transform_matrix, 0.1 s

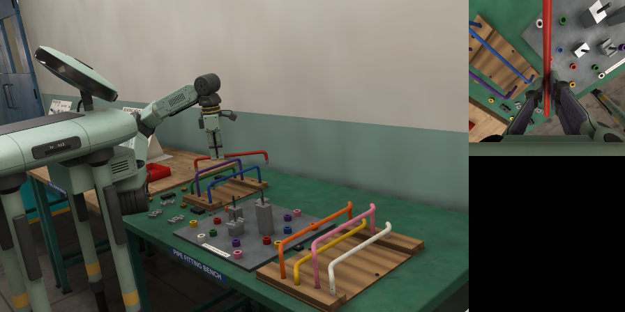R 558 -43 219, 0 0 -100, -68 -73 0, 11. Base. Camera -365 -1365 652, 58 77 -27, 77 -62 -13
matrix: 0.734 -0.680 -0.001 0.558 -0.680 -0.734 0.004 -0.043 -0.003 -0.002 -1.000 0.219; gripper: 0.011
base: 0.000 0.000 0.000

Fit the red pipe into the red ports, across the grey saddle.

matrix: 0.606 -0.796 0.001 0.538 -0.796 -0.606 0.004 -0.073 -0.003 -0.003 -1.000 0.219; gripper: 0.000
